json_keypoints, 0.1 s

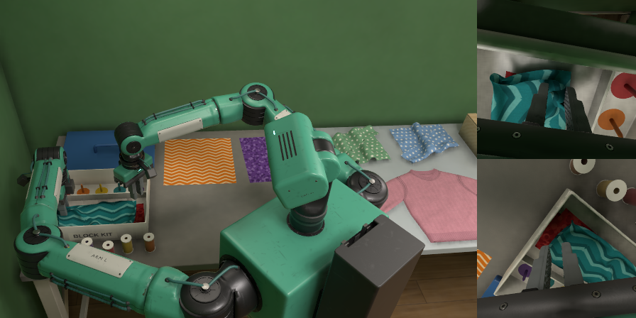R 587 119 132, 0 0 -100, -23 97 0, 15. L 760 287 29, 1 0 -100, 82 -57 1, 21. Base. Camera -326 565 1136, 55 -52 -66, -65 -76 5
{"right": {"points": [586.7, 118.3, 252.3, 591.0, 101.7, 132.3, 583.1, 135.5, 132.3]}, "left": {"points": [759.1, 287.1, 148.9, 777.2, 275.7, 29.0, 743.2, 299.1, 28.8]}, "base": [0.0, 0.0, 0.000]}

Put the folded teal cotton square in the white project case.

{"right": {"points": [586.7, 118.6, 252.3, 591.1, 101.9, 132.2, 583.1, 135.7, 132.3]}, "left": {"points": [761.3, 286.1, 149.6, 775.0, 277.2, 29.7, 749.2, 294.9, 29.5]}, "base": [0.0, 0.1, 0.000]}
